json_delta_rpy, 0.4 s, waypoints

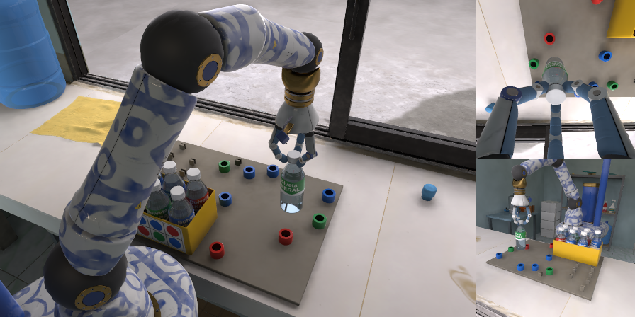R 550 -22 207, 0 0 -100, 23 97 1, 25, tips 0 -21 146, 18 11 146, -17 10 146. Base. Camera -18 -388 748, 56 54 -63, 67 -74 -3

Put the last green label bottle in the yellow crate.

{"arm": {"position": {"x": -23.2, "y": 76.6, "z": 62.8}, "rotation": {"roll": 0.0, "pitch": 0.1, "yaw": 0.0}, "grip": 0.07, "thumb": {"thumb_x": 0.0, "thumb_y": 14.7, "thumb_z": -6.8}, "index": {"index_x": -19.0, "index_y": -12.0, "index_z": -11.0}, "middle": {"middle_x": 18.8, "middle_y": -10.0, "middle_z": -10.9}}, "base": {"forward": 0.0, "left": 0.1, "turn_left": 0.0}}
